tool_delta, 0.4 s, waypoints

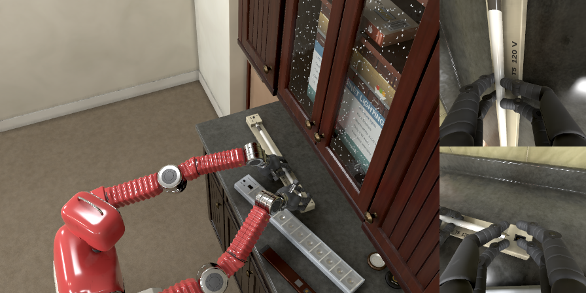R 290 1486 1027, 64 58 50, 63 -2 -78, 12, tips 18 -14 146, 18 14 147, -18 15 147, -18 -14 146. L 219 1535 1185, 52 81 26, -76 58 -28, 3, tips 18 -12 131, 18 -31 152, -18 -31 152, -18 -13 128. Camera 1546, -2 75 66, 100 2 0

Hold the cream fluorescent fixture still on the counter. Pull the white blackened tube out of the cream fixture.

R480498519500496501501t500500500i500500500m500511503r500466506 L501502502500500501497t500475470i500519496m500518497r500507504
